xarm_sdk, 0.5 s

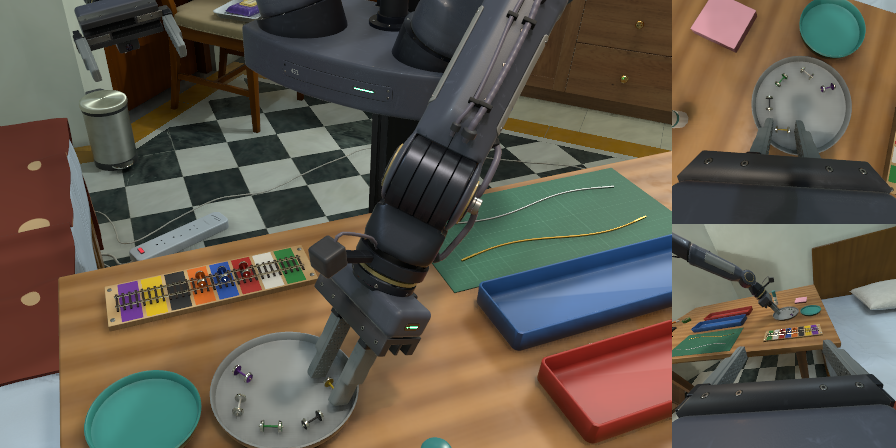R 447 -149 190, 47 83 -29, 84 -52 -13, 110. L 660 308 22, 42 -20 -88, -42 -91 0, 30. Camera 1018 539 523, -68 -43 -59, -54 84 0
right.set_servo_cartesian([446.7, -148.9, 190.2, -155.9, -71.8, 35.2])
right.set_gripper_position(850)
left.set_servo_cartesian([659.8, 307.8, 22.3, 179.9, -27.9, -24.9])
left.set_gripper_position(235)

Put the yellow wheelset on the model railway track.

right.set_servo_cartesian([446.6, -148.8, 190.2, -156.0, -71.9, 35.3])
left.set_servo_cartesian([659.4, 307.6, 21.6, 180.1, -27.9, -25.0])
left.set_gripper_position(205)
